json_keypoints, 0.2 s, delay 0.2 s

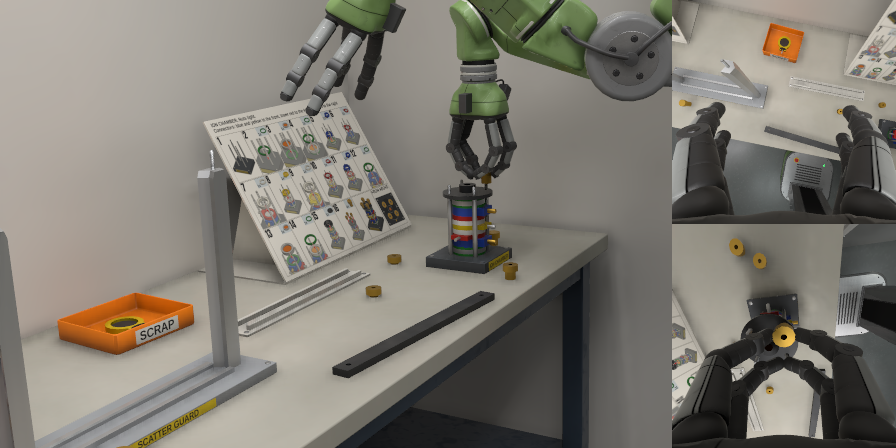R 485 -143 160, 0 0 -100, -100 9 0, 18, tips 19 -17 146, 18 17 146, -18 6 143, -18 -7 143. L 469 321 348, 47 8 -88, 17 -98 0, 126, tips 18 74 147, 18 -74 147, -18 -74 147, -18 74 147. Base. Camera -234 1352 478, 55 -80 -23, -83 -55 -5
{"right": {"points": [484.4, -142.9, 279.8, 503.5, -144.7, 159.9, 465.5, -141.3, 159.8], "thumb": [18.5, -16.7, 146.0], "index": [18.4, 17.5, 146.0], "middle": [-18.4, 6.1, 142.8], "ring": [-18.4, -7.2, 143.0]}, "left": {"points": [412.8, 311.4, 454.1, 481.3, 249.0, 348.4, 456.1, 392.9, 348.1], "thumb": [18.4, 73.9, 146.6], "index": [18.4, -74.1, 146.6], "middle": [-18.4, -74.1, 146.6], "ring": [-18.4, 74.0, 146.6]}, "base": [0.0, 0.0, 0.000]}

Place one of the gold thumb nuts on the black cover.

{"right": {"points": [484.4, -142.9, 272.5, 496.1, -144.1, 152.5, 473.0, -142.0, 152.5], "thumb": [18.5, -7.6, 142.4], "index": [18.4, 4.0, 140.9], "middle": [-18.4, 3.8, 140.9], "ring": [-18.4, -4.6, 142.0]}, "left": {"points": [413.0, 311.2, 454.0, 481.5, 248.8, 348.4, 456.3, 392.8, 348.1], "thumb": [18.4, 74.0, 146.6], "ring": [-18.4, 74.1, 146.5]}, "base": [0.0, -0.1, 0.000]}
